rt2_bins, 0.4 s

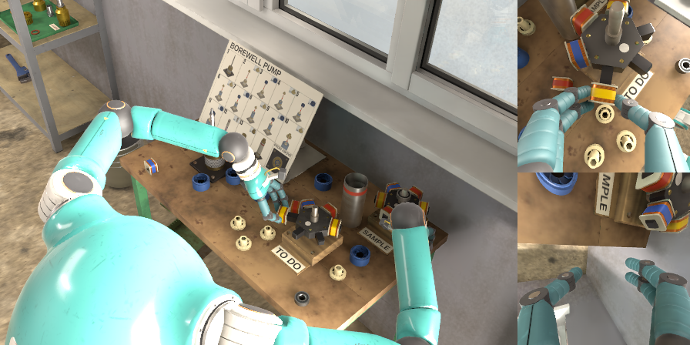R 633 -289 847, 45 -2 -89, 89 6 45, 62, tips 0 -40 145, 12 39 147, -12 39 147. L 526 54 847, 25 -43 -87, -88 -48 -1, 27, tips 0 22 144, 12 -24 146, -12 -21 146. Base. Camera -321 -591 1960, 56 48 -67, 65 -76 0

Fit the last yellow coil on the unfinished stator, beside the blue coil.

0 128 128 128 128 128 128 129 128 128 128 128 128 128 128 128 128 133 116 128 128 128 128 229 128 129 129 128 129 128 128 128 128 128 128 128
